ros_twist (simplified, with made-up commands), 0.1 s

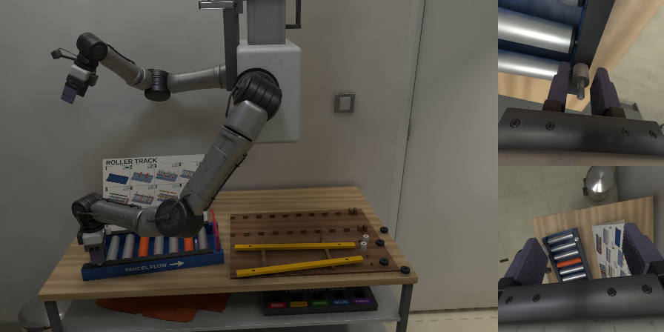R 635 -90 540, 50 0 -87, 0 -100 0, 94. L 547 174 80, 0 0 -100, -19 98 0, 29. Base. Camera 95 1270 810, -2 -93 -37, -100 4 -3

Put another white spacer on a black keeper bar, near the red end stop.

right_twist: {linear: {x: 0.000, y: 0.000, z: 0.000}, angular: {x: 0.00, y: 0.00, z: 0.00}}
right_gripper: {position: 0.094}
left_twist: {linear: {x: -0.002, y: -0.002, z: 0.101}, angular: {x: 0.00, y: 0.00, z: 0.00}}
left_gripper: {position: 0.029}
cmd_vel: {linear: {x: 0.000, y: 0.000}, angular: {z: 0.00}}
